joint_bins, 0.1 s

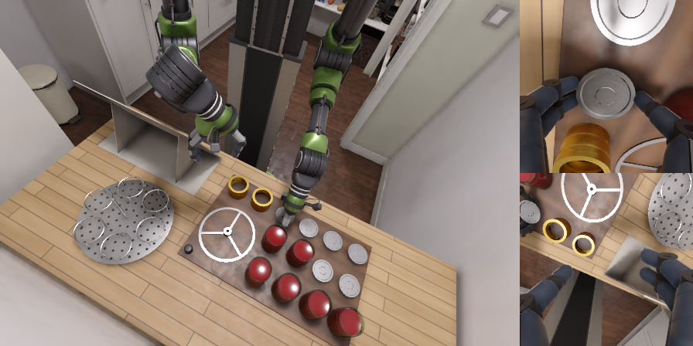R joints -26 -4 125 43 -111 113, 344 -11 293, 0 0 -100, 39 -92 0, 76, tips 0 -47 146, 12 46 147, -12 46 147. L joints 5 -28 99 9 -33 167, 320 231 31, -1 0 -100, 100 -5 -1, 61, tips 0 40 146, 12 -39 147, -12 -39 147. Torso joints 807. Base. Camera 703 122 800, -56 -2 -83, -26 95 15

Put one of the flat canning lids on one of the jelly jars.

128 128 128 128 128 128 155 128 128 128 128 128 128 128 128 128 129 125 135 129 123 125 94 128 128 128 128 128 128 128 128 128 128 128 128 128
